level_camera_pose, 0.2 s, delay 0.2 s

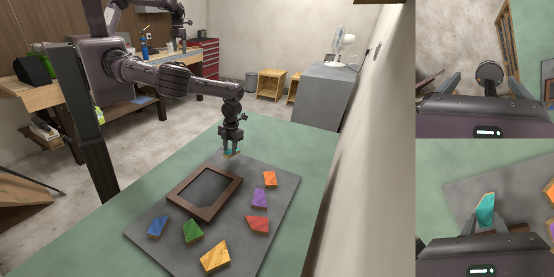R 96 557 795, 1 100 0, 70 0 -71, 39. L -172 204 1345, 0 100 0, 55 0 -83, 110. Base. Camera 638, -1 53 85, 100 1 0
R524639449501600500570500429039 L457551586500600500555500417110 B500500500

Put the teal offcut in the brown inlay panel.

R519639434501600500508500400031
